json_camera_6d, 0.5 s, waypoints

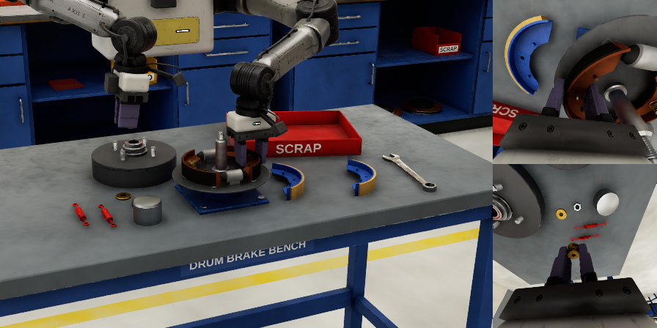R -245 -90 1588, -14 94 30, 40 33 -85, 17. L 9 -15 1707, -2 93 36, -91 13 -39, 36. Base. Camera 682, 1 -93 -36
{"right": {"position": [-0.245, -0.090, 1.588], "rotation": [0.904, -0.003, 0.426, 0.403, 0.335, -0.852], "gripper": 0.017}, "left": {"position": [0.009, -0.015, 1.707], "rotation": [0.408, 0.335, -0.849, -0.913, 0.131, -0.387], "gripper": 0.036}, "base": [0.000, 0.000, 0.000]}

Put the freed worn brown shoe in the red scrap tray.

{"right": {"position": [-0.244, -0.091, 1.589], "rotation": [0.905, -0.003, 0.426, 0.402, 0.335, -0.852], "gripper": 0.000}, "left": {"position": [0.013, -0.056, 1.697], "rotation": [0.409, 0.336, -0.848, -0.912, 0.133, -0.388], "gripper": 0.000}, "base": [0.000, 0.000, 0.000]}
